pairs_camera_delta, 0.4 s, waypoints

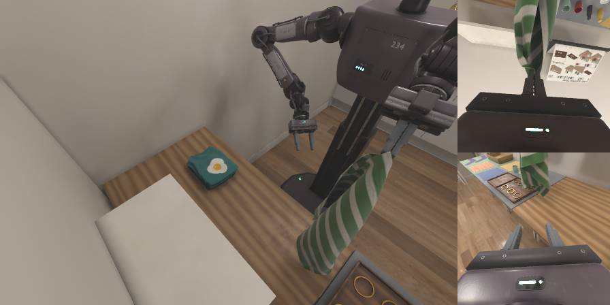R 325 -21 929, 4 97 -24, -100 4 -1, 50. L 320 -4 431, -56 83 -4, 75 49 -46, 2. Base. Camera 1725, -3 -66 -75

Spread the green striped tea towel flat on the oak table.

R: position x=-3 y=+7 z=-3 rotation rx=-1.1 ry=-1.1 rz=-1.5 | L: position x=-4 y=-1 z=+1 rotation rx=+0.1 ry=+6.1 rz=+7.3 grip=-2 | base forward=+0 left=+0 turn_left=+0.0
